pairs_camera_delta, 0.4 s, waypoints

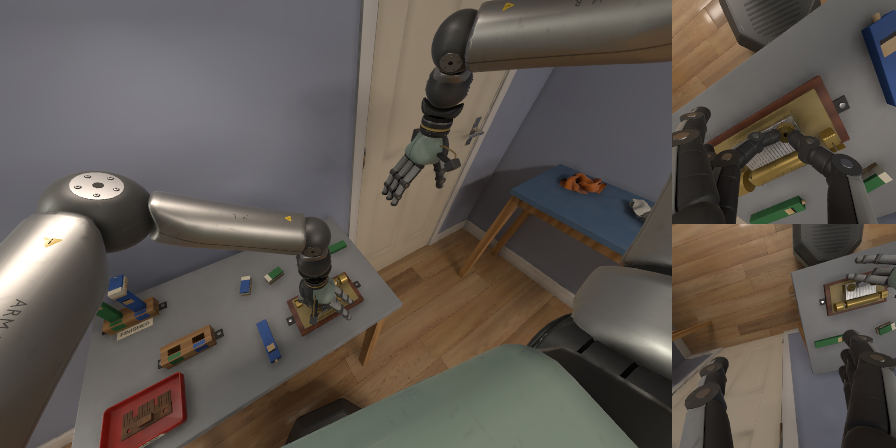R 205 -91 574, 0 70 71, -94 24 -24, 126, tips 0 -75 145, 23 74 147, 0 74 147, -23 74 147. L -48 238 649, 0 70 71, -99 -8 7, 7, tips 0 13 143, 23 -86 141, 0 -12 145, -23 -89 140. Base. Camera 698, 0 -70 -71

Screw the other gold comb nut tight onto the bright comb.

R: position x=+0 y=+0 z=+0 rotation rx=-0.1 ry=+0.0 rz=+0.0 | L: position x=-1 y=+3 z=+2 rotation rx=+0.0 ry=+36.1 rz=+36.4 grip=-7 thumb thumb_x=+0 thumb_y=-7 thumb_z=-3 index index_x=+0 index_y=+7 index_z=+4 middle middle_x=+0 middle_y=+14 middle_z=-6 ring ring_x=+0 ring_y=-1 ring_z=+0 | base forward=+0 left=+0 turn_left=+0.0
